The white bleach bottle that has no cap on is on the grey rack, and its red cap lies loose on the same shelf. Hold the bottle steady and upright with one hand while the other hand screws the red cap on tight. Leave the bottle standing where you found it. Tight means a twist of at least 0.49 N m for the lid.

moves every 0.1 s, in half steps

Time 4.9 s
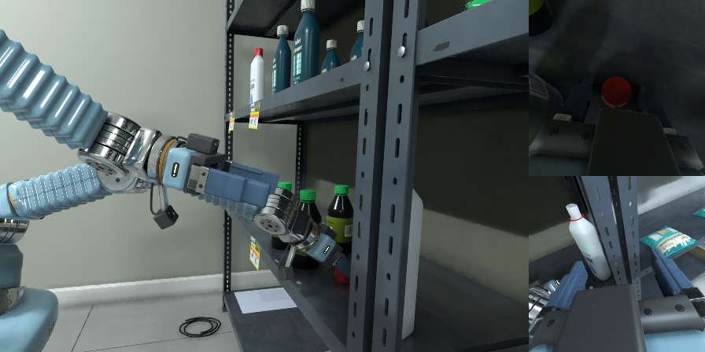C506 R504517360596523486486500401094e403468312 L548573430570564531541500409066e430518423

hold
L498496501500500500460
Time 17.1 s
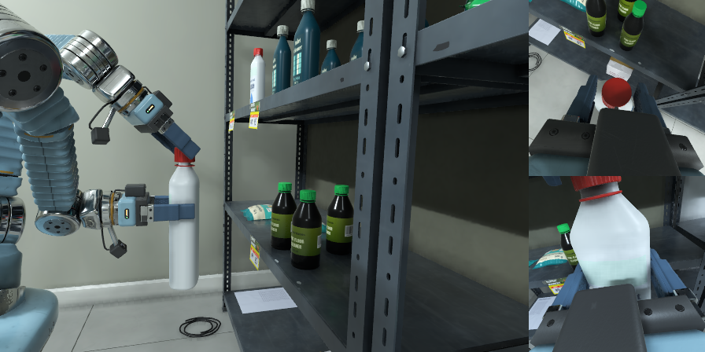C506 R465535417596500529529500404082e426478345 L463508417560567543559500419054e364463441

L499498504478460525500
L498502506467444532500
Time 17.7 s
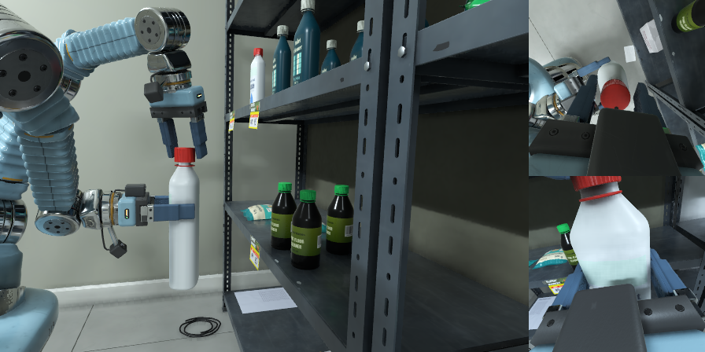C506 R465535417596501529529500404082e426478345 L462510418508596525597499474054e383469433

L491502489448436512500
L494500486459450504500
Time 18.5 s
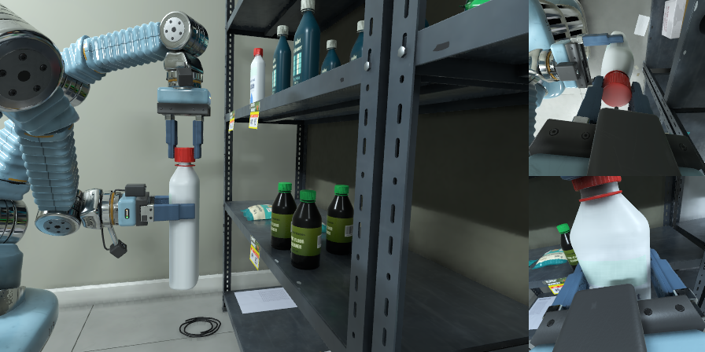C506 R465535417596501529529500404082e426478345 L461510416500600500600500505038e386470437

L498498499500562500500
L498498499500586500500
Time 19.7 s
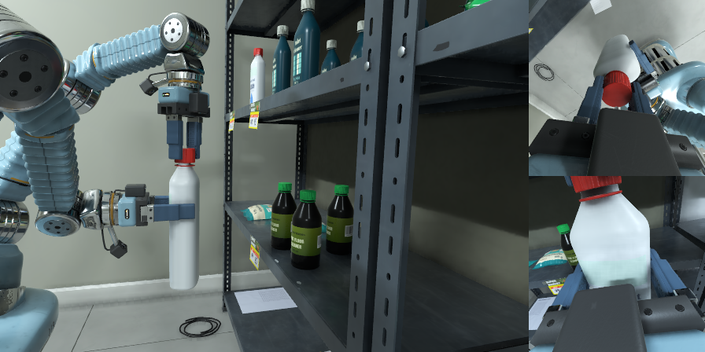C506 R465535417596500529529500404082e426478345 L461511416499600500440499420038e389473444

L501498498501610496500
L500498500501610498500
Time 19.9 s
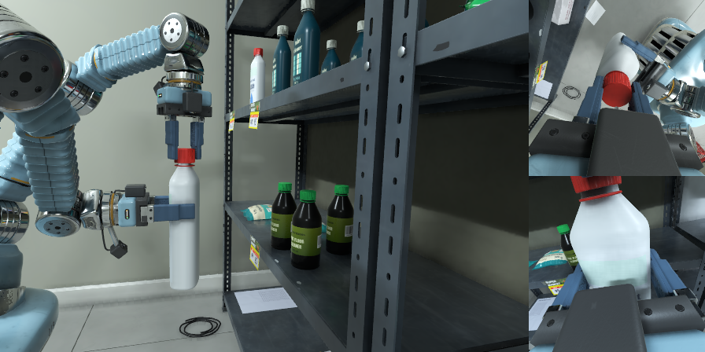C506 R465535417596500529529500404082e426478346 L461511416499600500414499450038e390473445

L500498500499608498500
L498498499499608498500
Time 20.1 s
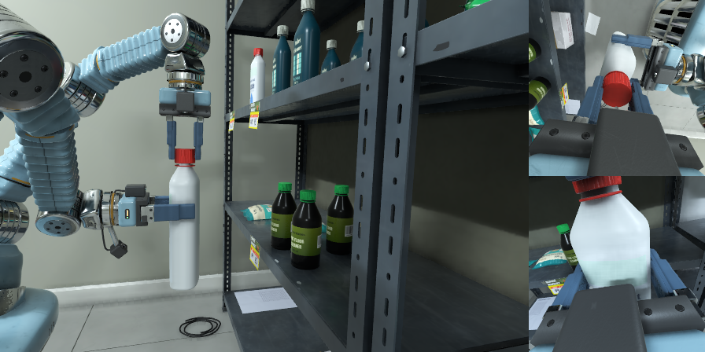C506 R465535417596500529529499404082e426478345 L461511416499600500401499486038e391474446

L499498498499608496500
L499498498499608496500
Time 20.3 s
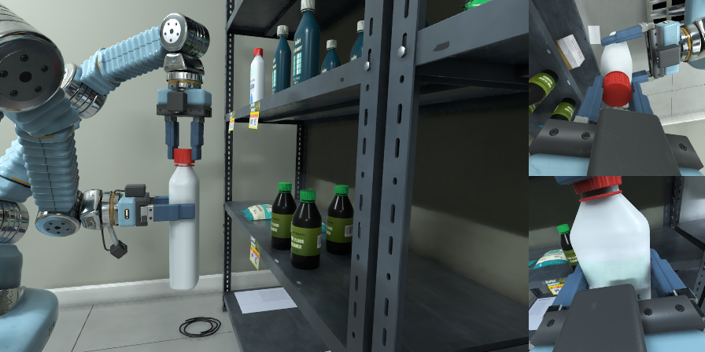C506 R465535417596500529529499404082e426478346 L461511416499600500403499526038e391474447

L501498498499608498500e511512518
L501498498499608498500
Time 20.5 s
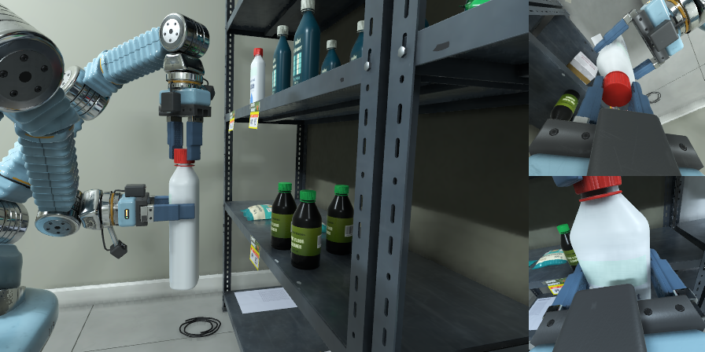C506 R465535417596500529529499404082e426478346 L461511416499600500421499561038e392475448

L501498498499602498500
L499498498499588498500
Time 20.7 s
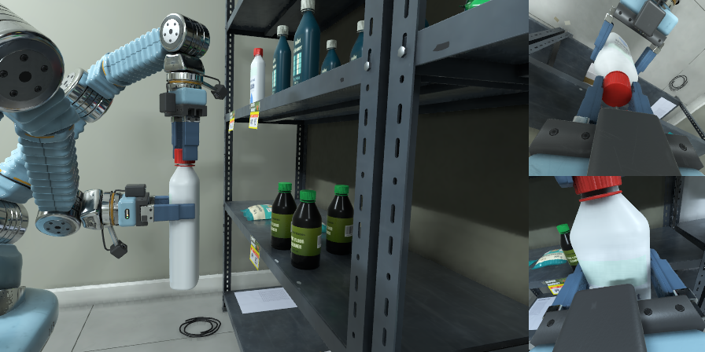C506 R465535417596500529529499404082e426478345 L461511416499600501447499585038e393476450

L499498498499570498500
L499498498498550499500
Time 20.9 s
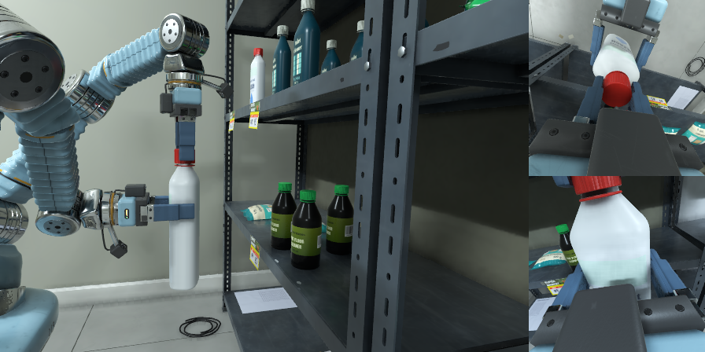C506 R465535417596500528528499404082e426478346 L461511416500600501467499594038e394477450

L498498499498534499500
L498498499498518499500
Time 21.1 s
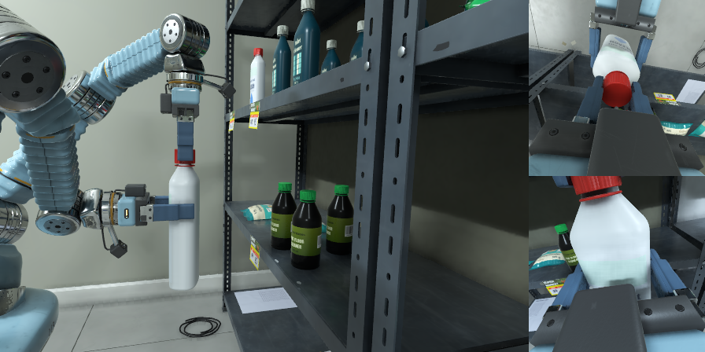C506 R465535417596500527527499404082e426478346 L461511416500600500475500597038e394477451

hold
L499498498
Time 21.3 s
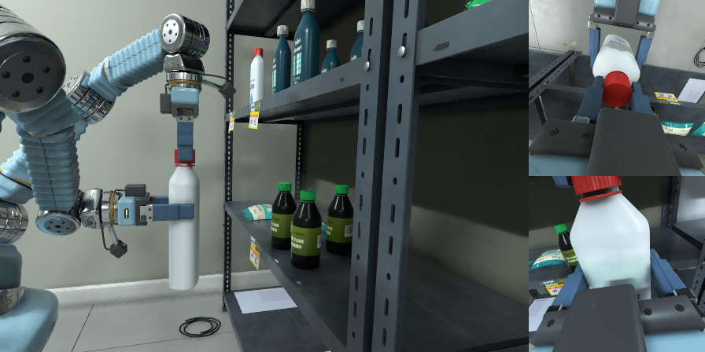C506 R465535417596500527527499404082e426478346 L461511416500600500476500597038e394477451

hold
L499498498498506499527
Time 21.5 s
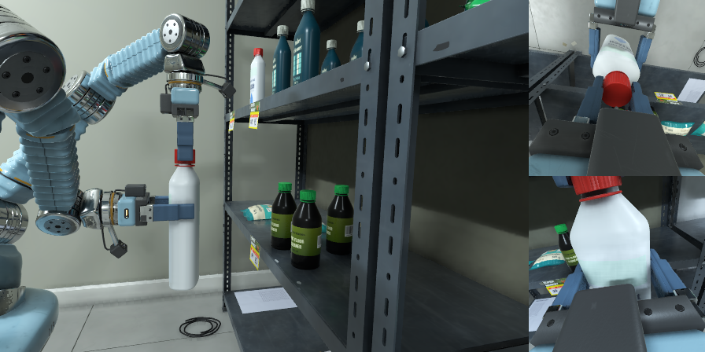C506 R465535417596500527527499404082e426478346 L461511416499600500476499597039e394477451

hold
hold
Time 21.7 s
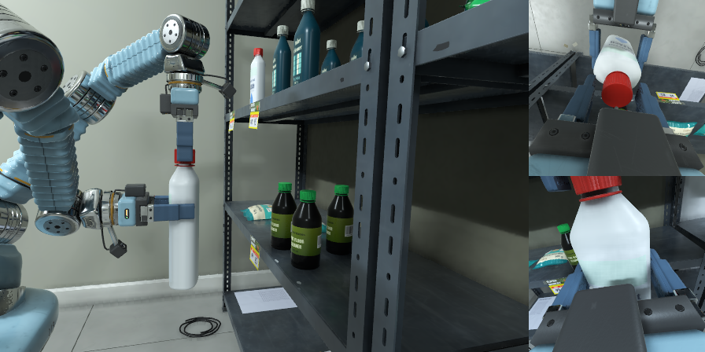C506 R465535417596501529529500404082e426478345 L461511416500600500478500598065e394477451

L498496499
R498494499501500498500 L498490499499500498500
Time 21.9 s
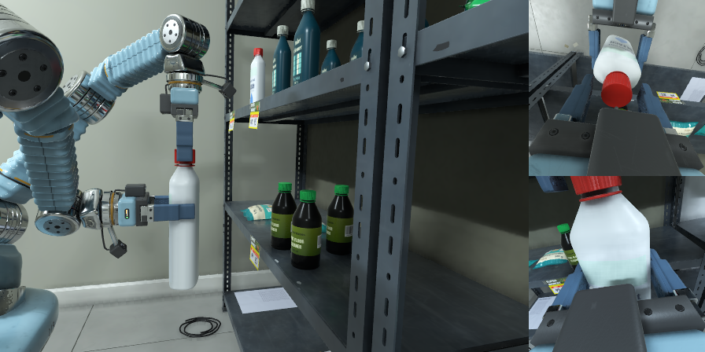C506 R465535417596500529529500404082e426478345 L461511416500600500478500598065e394477451

L500472500500500494500
L496452505500500487529
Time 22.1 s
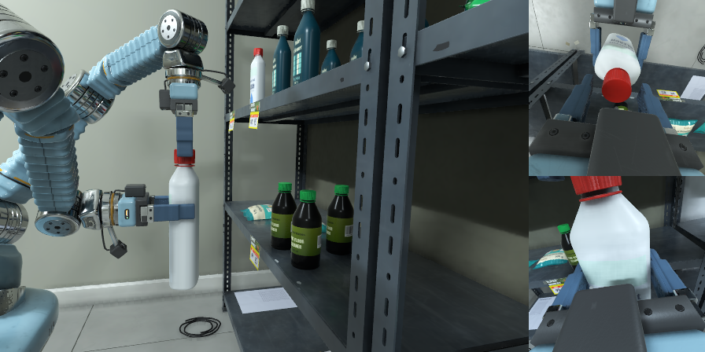C506 R465535417596500529529500404082e426478345 L461508416503600499478501598065e393477451

L487438517497500482500
R506492495 L476438532498500480500
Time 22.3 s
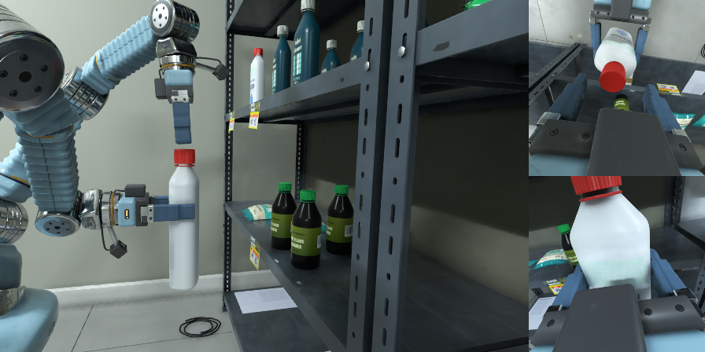C506 R465535417596500529529500404082e426478345 L460503417508600498478503598082e390475452

R524492484500506500500 L467454548498500480500
R547490468501514498500 L464472552498500485500
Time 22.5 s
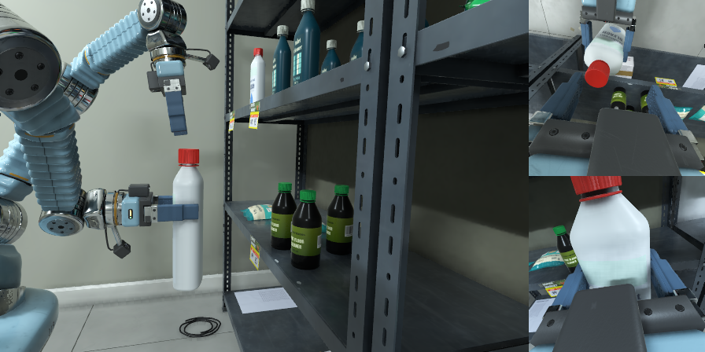C506 R468534415596500527527500404082e426478344 L456498424516599497479506597094e382472455

R567488458501518498500 L469484541499500489500
R584488450500524500500 L480490525500500494500
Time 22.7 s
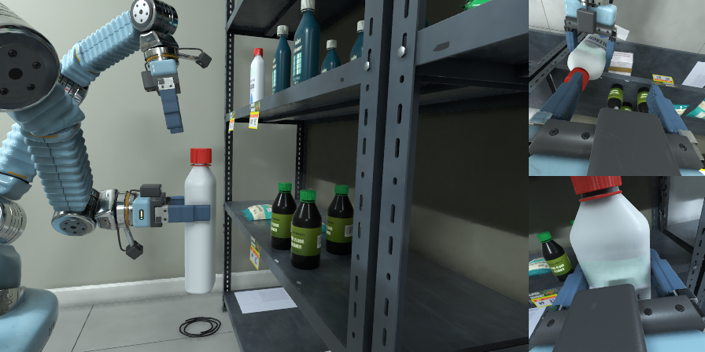C506 R476534410598500520520500402082e427478342 L454497428520598497479507598094e375470457

R593486447500526500500 L490494512
R597486448500528500500
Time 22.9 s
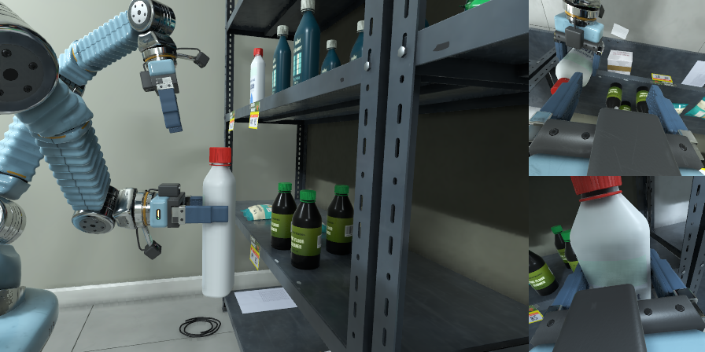C506 R487533405600500510510500400082e428479340 L453496429520598497479507597094e372470458

R600484451501530498500
R599484455501530498500
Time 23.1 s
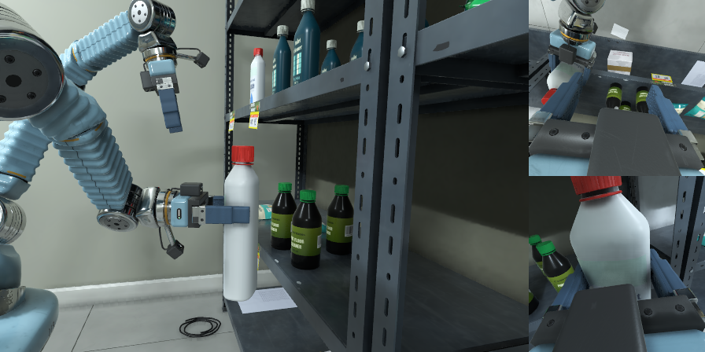C506 R497532400600500498498500400082e430481339 L453496429520598497479507597094e372470458

R600484459500530500500
R601484464500532500500
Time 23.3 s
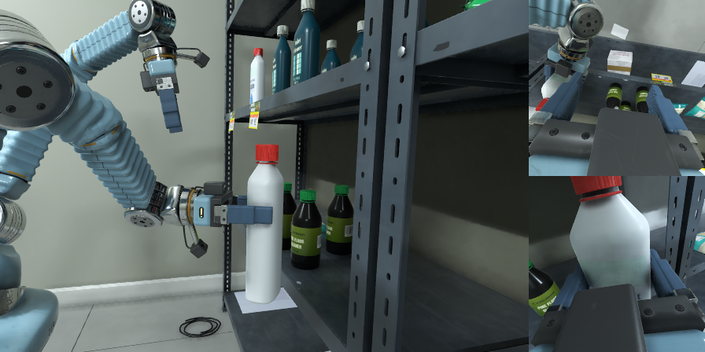C506 R508531395599500487487499401082e433483339 L453496429520598497479507597094e372470458

R603486464500534500500
R602488466501534498500
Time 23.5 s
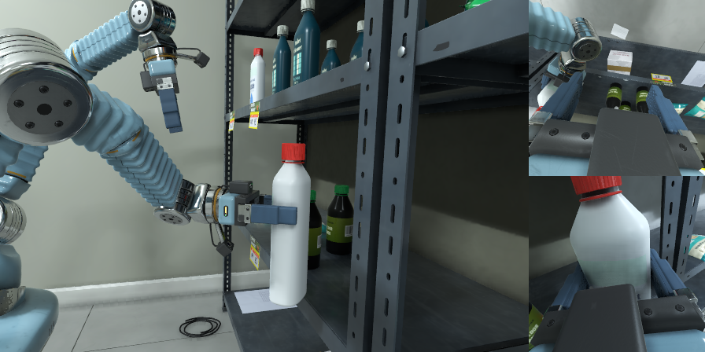C506 R520530392597500474474499403082e437487342 L453496429520598497479507597094e372470457

R602490468501532498500
R597492469500532500500
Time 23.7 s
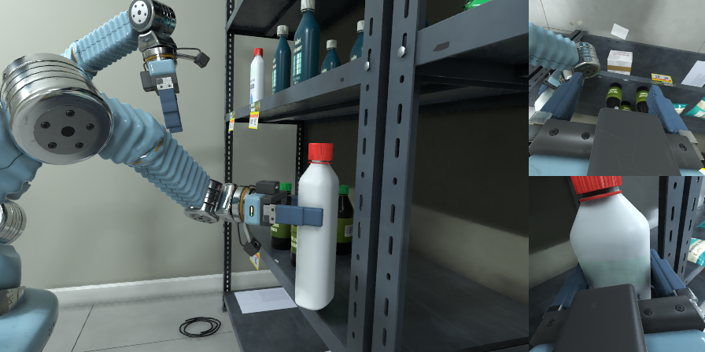C506 R528530389594499466466500406082e441492346 L453496429520598497479507597094e372470457

R598494465502534501500
R595498462502534499500
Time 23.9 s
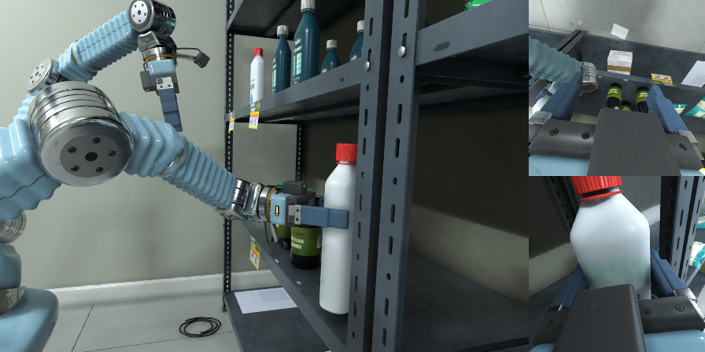C506 R541530384587500451451500413082e445499351 L453496429520598497479507597094e372470458

R590502456501532498500
R573508457498528499500
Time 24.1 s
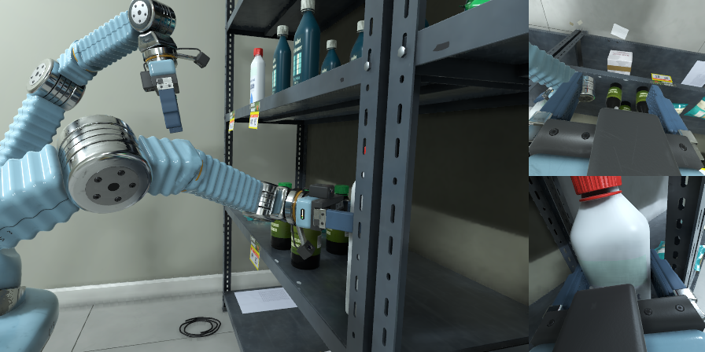C506 R551531379581500441441500419082e449508356 L453496429520598497479507597094e372470457

R550516467498520499500
R527520481500510500500
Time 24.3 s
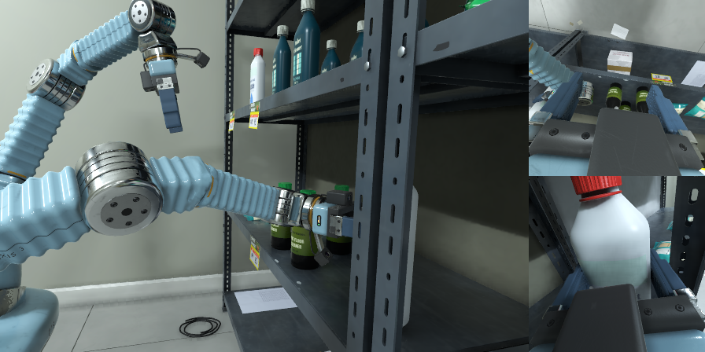C506 R555534376577500436436500423082e451517361 L453496429520598497479507597094e372470457

R509516490
R501510496 L496496499
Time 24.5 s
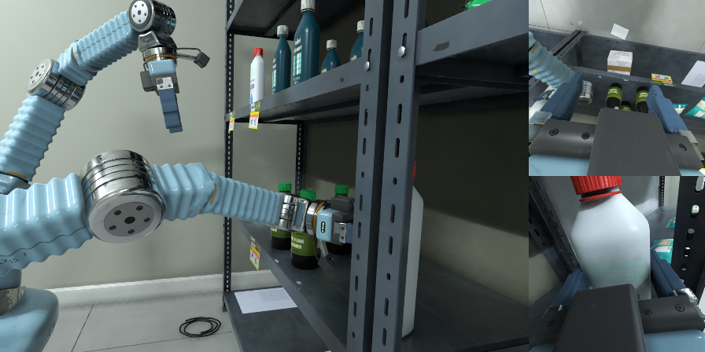C506 R556536375576500435435500424082e452519361 L453496429520598497479507597094e372470457

R498502499
hold
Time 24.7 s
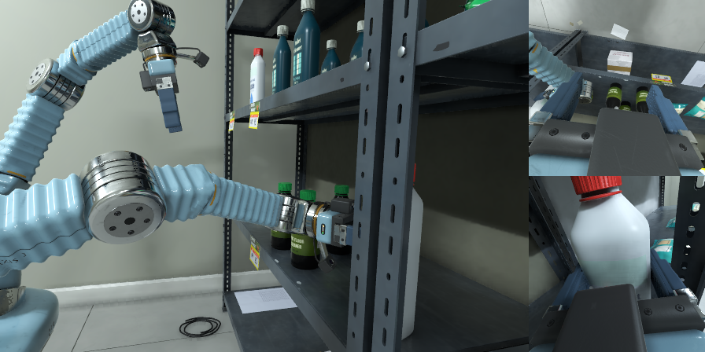C506 R556537375576500436436500424082e452520361 L453496429520598497479507597094e372470457

hold
R498500501500500500511
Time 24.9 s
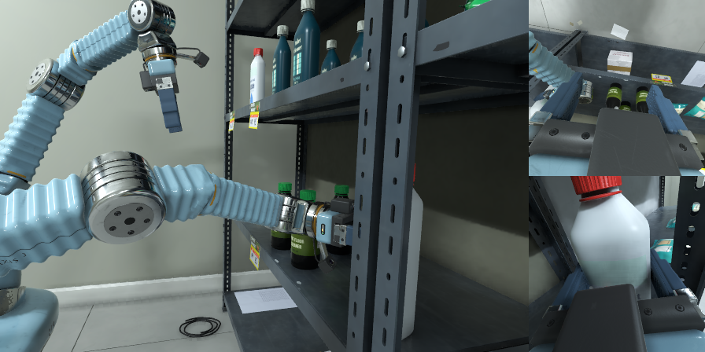C506 R556537376576500436436500424083e452520362 L453496429520598497479507597094e372470457

hold
R498500499
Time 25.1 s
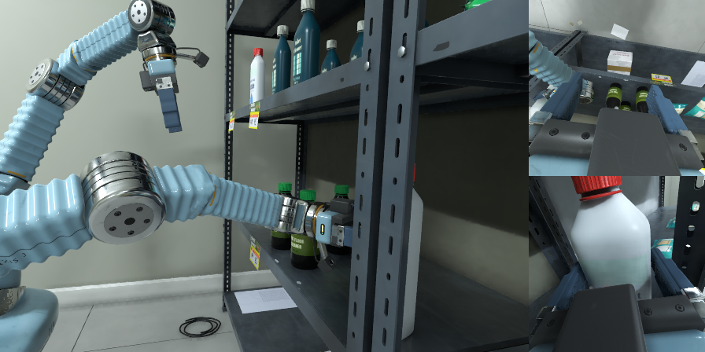C506 R556537376576500435435500424093e452520362 L453496429520598497479507597094e372470457

hold
R493498504
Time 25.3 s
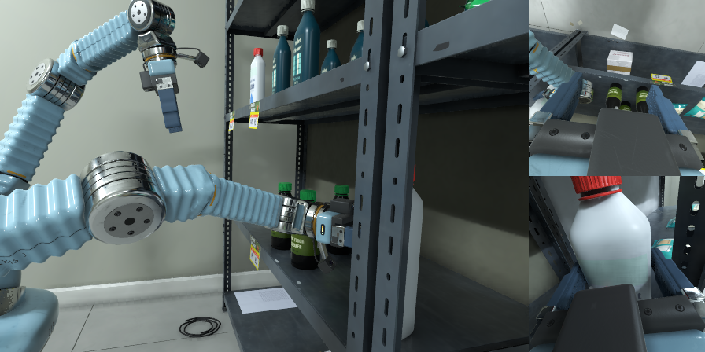C506 R556537376576500435435500424093e452520362 L453496429520598497479507597094e372470458

R478498516
R464496529e494492507
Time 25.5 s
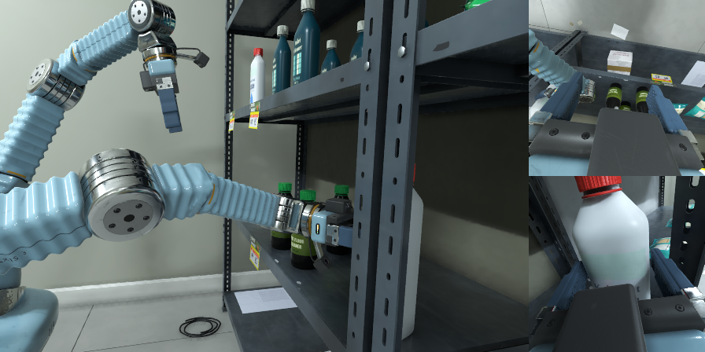C506 R553537378576500436436500424093e452519362 L453496429520598497479507597094e372470458

R451496537e491486508
R440496540500498500500e487474502
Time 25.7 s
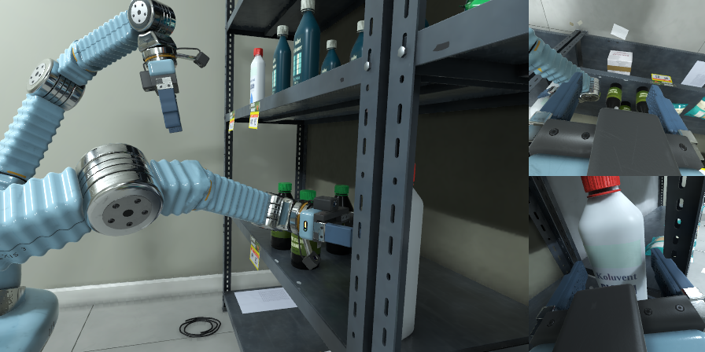C506 R548537382577500436436500423093e451517363 L453496429520598497479507597094e372470457

R426492538500490500500
R416490529500482500500
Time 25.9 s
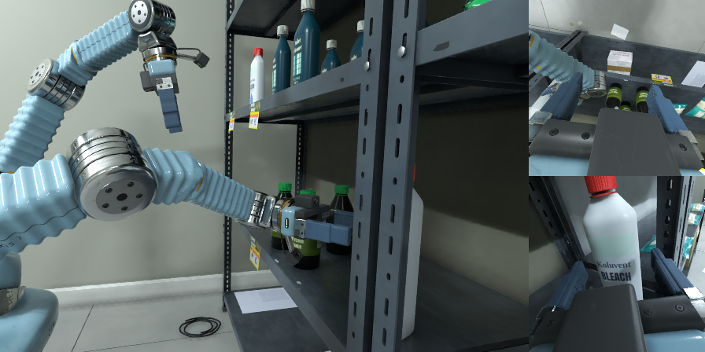C506 R540536386580500440440499420093e449512361 L453496429520598497479507597094e372470457

R407486516500474500500
R405486505502470501500
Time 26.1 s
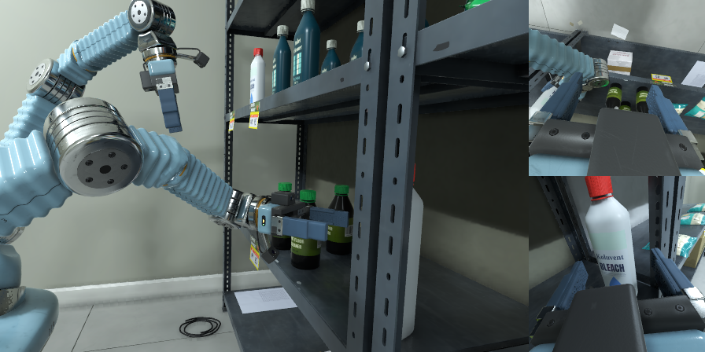C506 R530535388586499449449499414093e446503356 L453496429520598497479507597094e372470457

R410486500502472501500
R423488500500476500500
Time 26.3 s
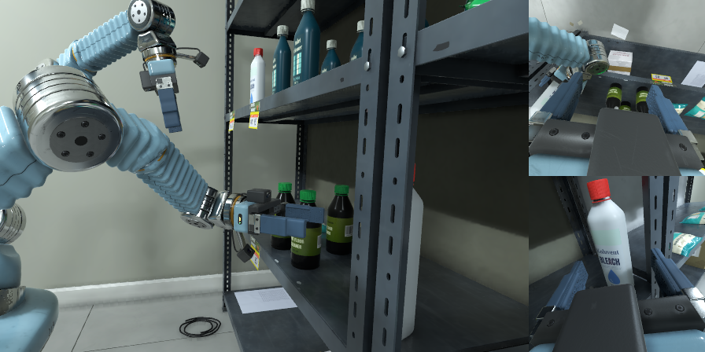C506 R521534388591500458458500409093e442495350 L453496429520598497479507597094e372470458

R446490500500482500500e481468465
R465492500500488500500
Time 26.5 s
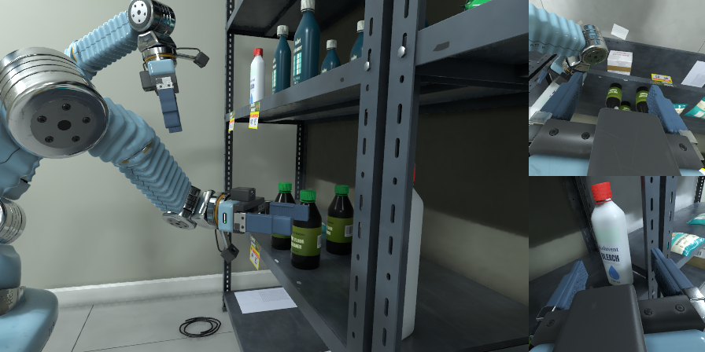C506 R517533388593499463463500407093e439491346 L453496429520598497479507597094e372470458

R484496499
hold
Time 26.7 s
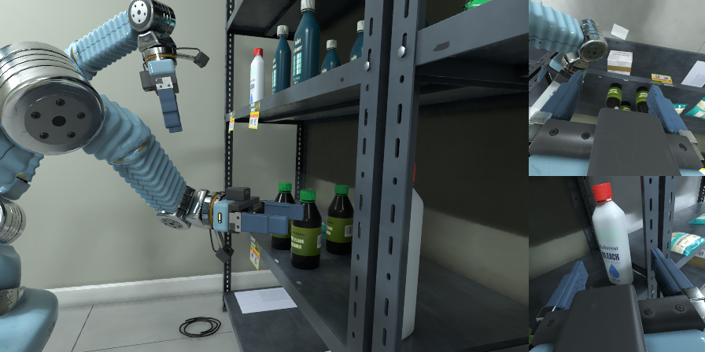C506 R515533388594499465465500406093e439490345 L453496429520598497479507597094e372470457

hold
hold
